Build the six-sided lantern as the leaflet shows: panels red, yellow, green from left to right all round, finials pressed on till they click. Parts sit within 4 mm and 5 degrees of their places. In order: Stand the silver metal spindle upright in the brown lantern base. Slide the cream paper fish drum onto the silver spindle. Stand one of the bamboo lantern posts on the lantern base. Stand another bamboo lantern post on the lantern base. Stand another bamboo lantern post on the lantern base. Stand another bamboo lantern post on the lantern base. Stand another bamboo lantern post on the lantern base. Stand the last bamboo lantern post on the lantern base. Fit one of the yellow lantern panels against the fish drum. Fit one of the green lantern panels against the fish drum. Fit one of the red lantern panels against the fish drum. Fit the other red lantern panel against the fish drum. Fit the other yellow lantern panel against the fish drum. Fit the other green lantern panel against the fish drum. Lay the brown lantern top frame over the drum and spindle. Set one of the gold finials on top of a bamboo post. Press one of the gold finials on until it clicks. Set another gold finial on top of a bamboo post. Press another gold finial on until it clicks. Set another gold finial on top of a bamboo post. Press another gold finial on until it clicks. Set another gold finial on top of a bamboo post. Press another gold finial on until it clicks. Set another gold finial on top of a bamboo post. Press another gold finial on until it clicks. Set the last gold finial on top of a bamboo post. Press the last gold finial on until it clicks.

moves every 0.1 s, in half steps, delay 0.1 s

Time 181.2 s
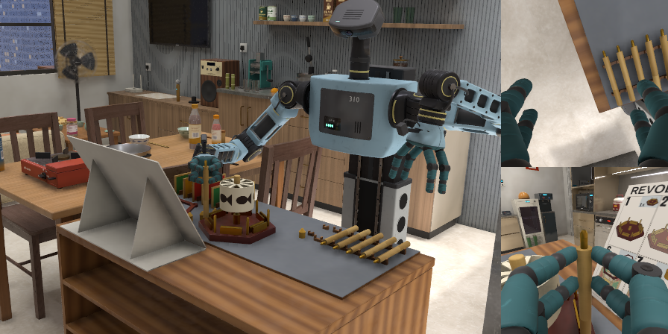C515 R472608630510500401401501490010t519487631i519513631m481513631r481487631e502614753 L598589559484599493457500590107t519561631i519439631m481439631r481561631e671560596

hold
hold
R501500503
hold
Re489490504
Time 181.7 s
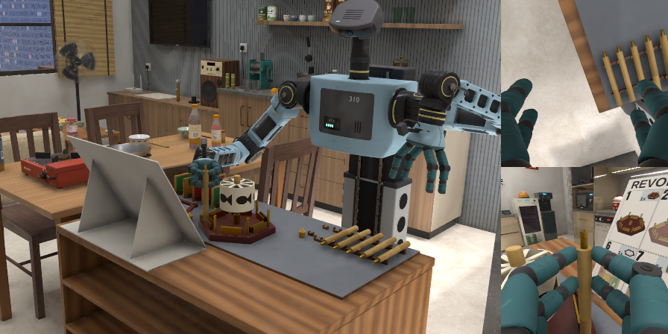C515 R472610630510500401401501490010t519487631i519513631m481513631r481487631e503615752 L598589559484599493457500590107t519561631i519439631m481439631r481561631e671560596

Re480482508
Rt500509497i500483492m500483492r500516493e477476511
R501500503t500504499i500493497m500493497r500507498
R501502503t500499500i500501500m500501500r500499500
